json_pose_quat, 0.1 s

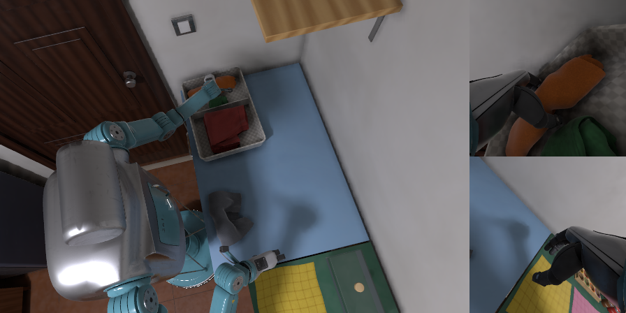R 406 -237 993, 11 1 -99, 99 0 11, 56, tips 15 11 124, 21 82 125, 4 82 125. L 445 630 826, 0 14 -99, -4 -99 -14, 52, tips 15 -13 124, 21 -81 126, 4 -80 125. Base. Camera 363 -256 2044, 5 37 -93, 95 -32 -7
{"right": {"position": [0.406, -0.237, 0.993], "rotation": [0.036, 0.705, 0.708, 0.039], "gripper": 0.056, "thumb": [0.015, 0.011, 0.124], "index": [0.021, 0.082, 0.125], "middle": [0.004, 0.082, 0.125]}, "left": {"position": [0.445, 0.630, 0.826], "rotation": [0.070, -0.997, 0.019, 0.001], "gripper": 0.052, "thumb": [0.015, -0.013, 0.124], "index": [0.021, -0.081, 0.126], "middle": [0.004, -0.080, 0.125]}, "base": [0.000, 0.000, 0.000]}

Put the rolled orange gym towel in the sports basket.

{"right": {"thumb": [0.015, 0.012, 0.125]}, "left": {"position": [0.445, 0.627, 0.826], "gripper": 0.053, "thumb": [0.015, -0.012, 0.124], "index": [0.021, -0.080, 0.126], "middle": [0.004, -0.082, 0.125]}}
